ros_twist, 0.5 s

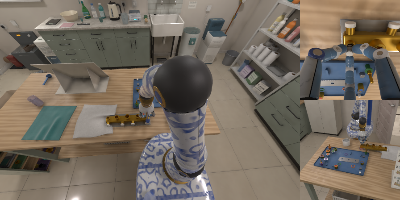R 357 144 950, 7 2 -100, 49 87 5, 15, tips 0 -16 146, 12 7 146, -16 8 146. Base. Head -4 54. Camera 13 146 1587, 59 -4 -81, -7 -100 0

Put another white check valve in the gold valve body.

twist: {linear: {x: 0.201, y: 0.032, z: 0.025}, angular: {x: 0.03, y: -0.12, z: 0.13}}
gripper: {position: 0.031}
thumb: {thumb_x: 0.000, thumb_y: -0.016, thumb_z: 0.002}
index: {index_x: 0.014, index_y: 0.009, index_z: 0.002}
middle: {middle_x: -0.008, middle_y: 0.006, middle_z: 0.002}
cmd_vel: {linear: {x: 0.000, y: 0.000}, angular: {z: 0.000}}
head: {pan: 0.00, tilt: 0.00}
